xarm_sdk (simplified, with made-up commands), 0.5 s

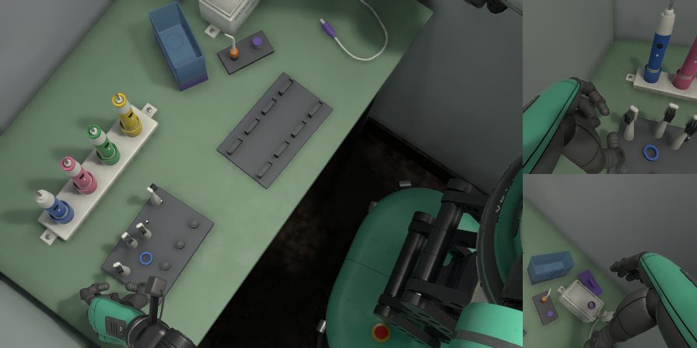R 574 -223 354, 0 0 -100, 100 0 0, 96, tips 15 -12 123, 21 106 124, 4 106 125, -13 107 122, -28 104 102. L 604 321 69, 25 -50 -83, -90 -43 -1, 14, tips 18 -27 107, 18 -68 108, 7 -44 74, -10 -40 66, -21 -39 60. Base. Camera 344 348 1309, 9 -24 -97, -91 -42 2
right.set_servo_cartesian([574.4, -223.1, 353.9, -179.9, 0.0, 90.0])
right.set_gripper_position(850)
right.move_thumb(14.9, -12.0, 123.1)
right.move_index(21.1, 105.6, 124.2)
right.move_middle(3.9, 106.3, 125.3)
right.move_ring(-12.5, 106.7, 121.6)
right.move_little(-28.1, 104.4, 102.2)
left.set_servo_cartesian([603.5, 321.1, 69.3, -179.5, -33.9, -64.6])
left.set_gripper_position(124)
left.move_thumb(17.7, -26.7, 106.7)
left.move_index(17.7, -67.6, 108.1)
left.move_middle(6.5, -43.8, 73.8)
left.move_ring(-9.5, -40.0, 65.7)
left.move_little(-21.3, -38.8, 59.6)
base.move(0.0, 0.0, 0.0)

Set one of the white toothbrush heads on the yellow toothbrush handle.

right.set_servo_cartesian([574.6, -223.4, 353.8, -179.9, 0.0, 90.0])
left.set_servo_cartesian([607.3, 313.2, 55.6, -179.6, -34.2, -64.3])
left.set_gripper_position(123)
left.move_thumb(17.6, -26.8, 106.7)
left.move_index(17.8, -67.7, 108.1)
left.move_middle(6.5, -43.8, 73.9)
left.move_ring(-9.6, -40.0, 65.4)
left.move_little(-21.1, -38.9, 59.7)
base.move(0.1, 0.0, 0.0)
